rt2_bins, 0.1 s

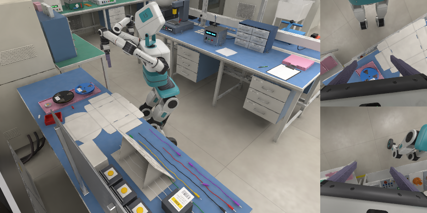R 140 -506 1049, 0 0 -100, 0 100 0, 128. L 441 -21 1101, 0 0 -100, 0 100 0, 128. Base. Camera 530 1662 1909, -24 -74 -62, -95 31 0

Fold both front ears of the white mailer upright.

0 128 128 128 128 128 128 0 128 128 128 128 128 128 0 128 128 139
